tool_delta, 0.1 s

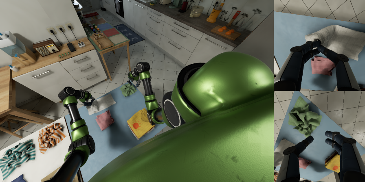R -26 672 485, 0 100 0, 97 0 -22, 31, tips 0 -25 146, 12 24 147, -12 23 147. L -408 740 331, -7 100 -3, 80 7 60, 0, tips 0 4 142, 12 -6 144, -12 -4 144. Base. Camera 1649, 0 85 53, 100 0 0

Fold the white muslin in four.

R500500500500500500501t500500500i500500500m500500500 L500507492502500498500t500496498i500505498m500504498
